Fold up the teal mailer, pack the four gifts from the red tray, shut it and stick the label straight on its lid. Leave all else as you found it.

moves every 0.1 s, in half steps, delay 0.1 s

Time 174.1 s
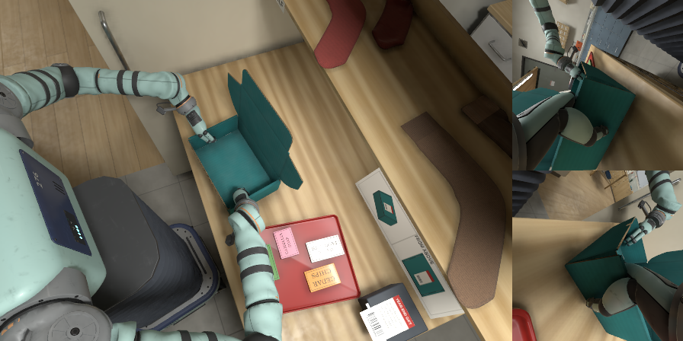C567 R495722319535593514452505588006t512531604i517549604m504551604e501655226 L462717373538592507453513587005t513467603i516449603m504448603e365671391

R502516498i501499500 L502516491509496504500t501486494i501501499m499498500
R503518497502496500500t501506498i501500500m500501500 L504518489511496504500t500491496i501499500m500497501
R503518497t502506498 L506520490513496505500t500494498i500499501
R503520497i500501500 L504520491511494506500t500495498i500497501m500497501
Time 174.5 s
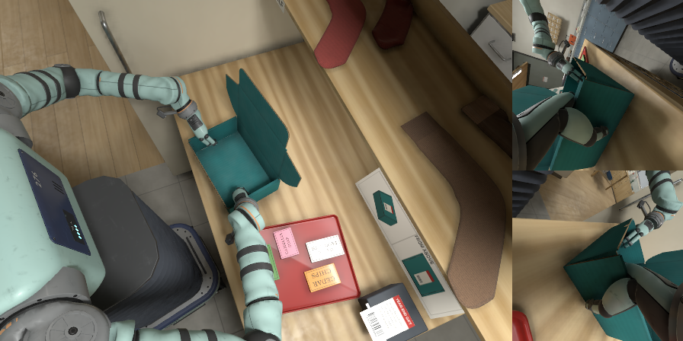C567 R494723320535593513451506587009t512529604i518549604m504551604e501655227 L462720373534593515450505587008t512467603i518448603m504446604e366672390

R504520499 L504524491511494506500t501496499i500498500
R504520499503496497500 L505528495511496506500t502495499i500498500m500498500
L504524499507498505500t502495499
Rt502507499 Li500499500m500499500
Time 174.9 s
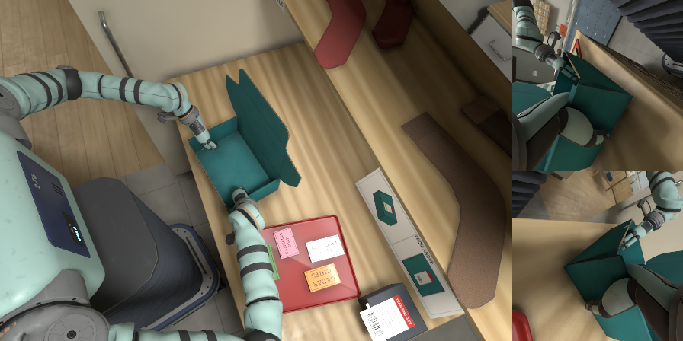C567 R494723320535593514451505587010t512528604i518549604m504552604e501655228 L462722372529593523447495584016t511472604i517445604m504443604e368672390

R506514499t501503499i500503501m500502501 L503512503t502497499i500498500m500499500
R506508499t501496500i500508501m500506501 L502504502t502504500i500496501m500497501
R504502499t501491500i500510501m500508501 L502498502t502509500i500495501m500497501
R504496499t501490500i500508501m500507501 L500492502t501509500
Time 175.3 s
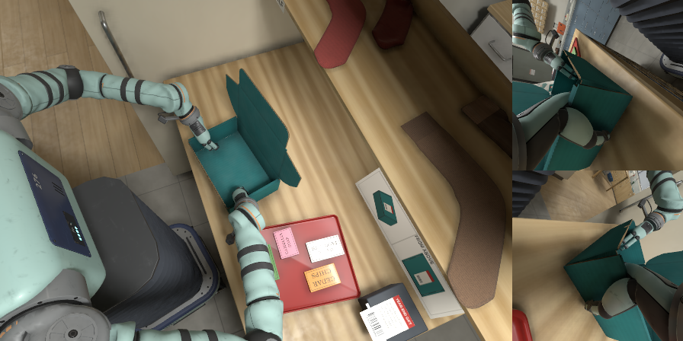C567 R494723320535593514450506587016t512526604i518554605m504555605e501654227 L462722372528593524447494584020t512474604i518442605m504441605e369672390

R503490497t501491500m500504500 L500488502
R502486498t500496500 L500486500
R498488498t500499500i500501500 L498488498t500501500
Rt500501500
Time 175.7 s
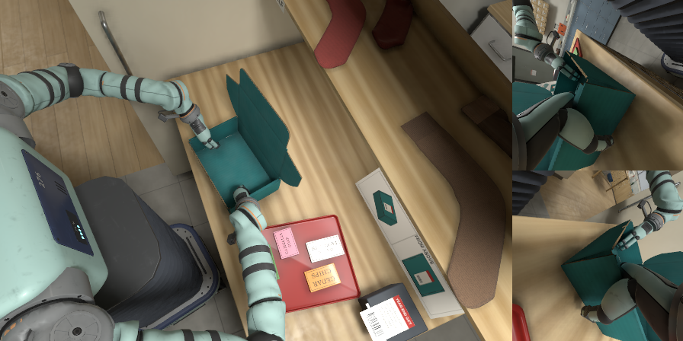C567 R495721320535592515450505586030t513517604i518560606m504560605e502654226 L463720373529593524447495584030t512482604i518440605m504440605e368671391

hold
hold
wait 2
R498498498 L498498498
L496498501
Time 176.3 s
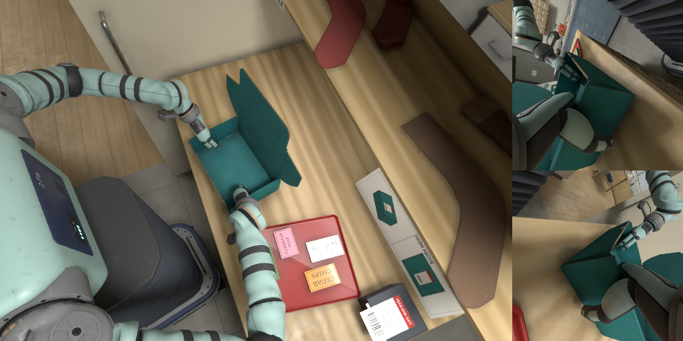C567 R495721320535592516450505586030t513518604i518561605m504560605e502654226 L463720373529593524447495585030t512482604i518440605m504440605e368671391

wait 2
L500498498
hold
L500484498
R498496498 L498460498
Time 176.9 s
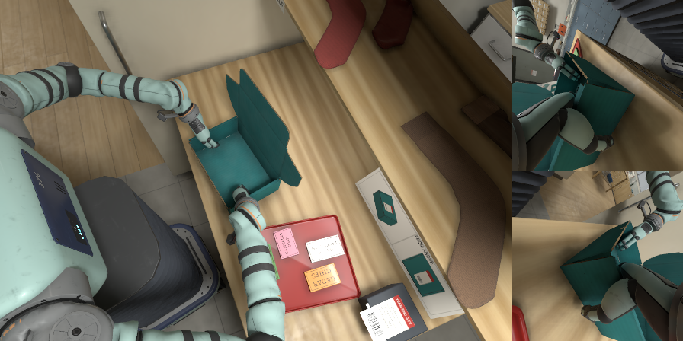C567 R495721320535592516450505586030t513518604i518561605m504560605e502654226 L463720373529593524447495585030t512482604i518440605m504440605e368671391

L498436498
L500420498
L500424500494500501500
L499440504486502503500
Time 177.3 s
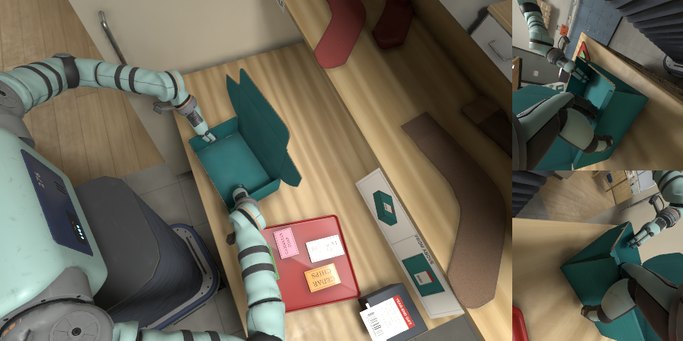C567 R495720320536592516450505586030t513518604i518561605m504560605e502654226 L462708373529593524447495584030t512482604i518440605m504440605e368665396

L496464511479502505500
R498498500 L495486515471502506500
L495496515467502507500
L495498515467504507500
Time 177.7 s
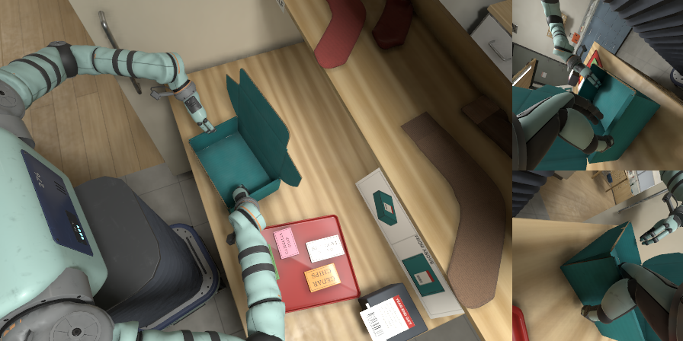C567 R495720320535592516450505586030t513518604i518561605m504560605e502654226 L462700374526596509448506585030t512482604i518440605m504440605e369660399

L495502513469504507500
L496508509474502504500
L497514505482500502500
L498518500492500502500
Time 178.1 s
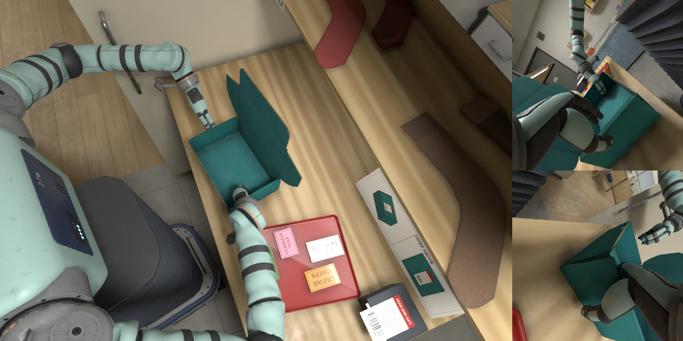C567 R495721320535592516450505586030t513518604i518561605m504560605e502654226 L461701377521597486449524583030t512482604i518440605m504440605e370661398

L498520498
L498518498
L500514498
L498518498
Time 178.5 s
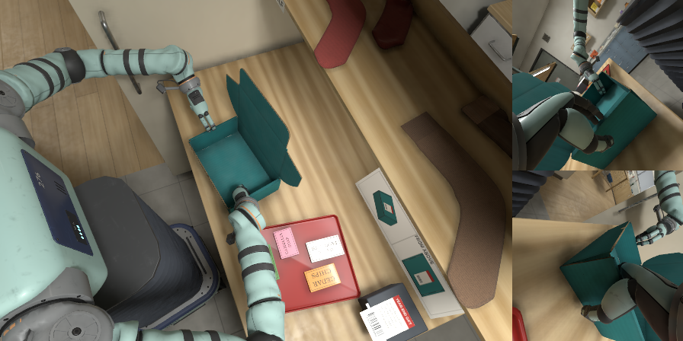C567 R495720320536592516450505586030t513518604i518561605m504560605e502654226 L461705377521596482449527582030t512482604i518439605m504440605e371664397

L498520498
Lm500499502
L498508500
L498490500
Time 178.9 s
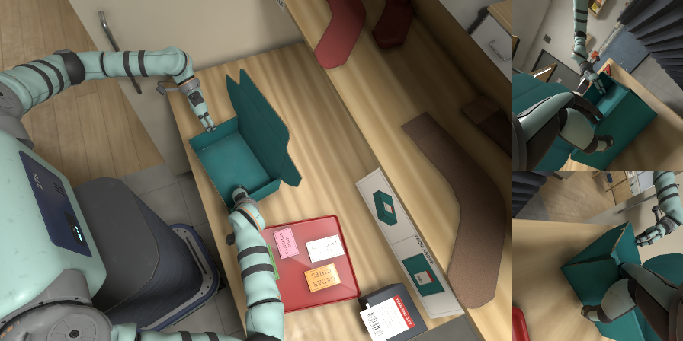C567 R495720320536592516450505586030t513518604i518561605m504560605e502654226 L461705377522596481449528582031t512482604i518438605m503440603e371664396

L498472500i500502500m500499503
L498456498
L497462497m500501500
L497480497
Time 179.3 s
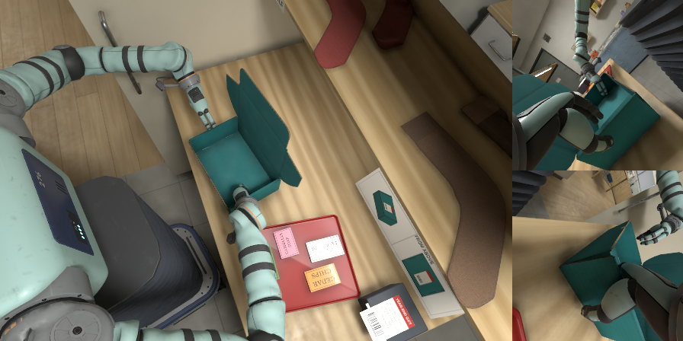C567 R495721320535592515450505586030t513518604i518561605m504560605e502654226 L461700378521596482449526582031t512482604i517440605m503439606e370661398

hold
L500496498
hold
L501498496508500498500
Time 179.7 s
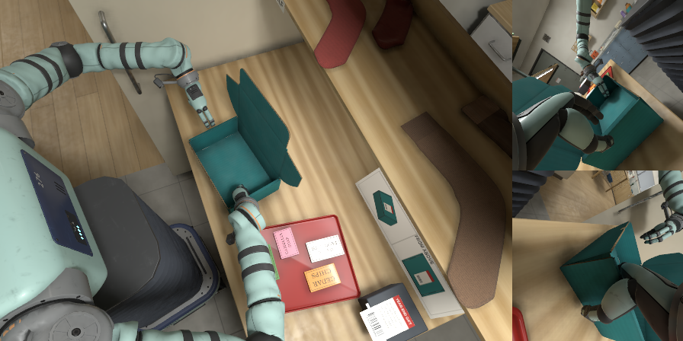C567 R495720320536592516450505586030t513518604i518561605m504560605e502654226 L461698377521596482449526582030t512482604i517440605m503439606e370660399

L501498487519498494500
L500498482529498492500
L502498479533498491500
L504500479530498489500i500499500
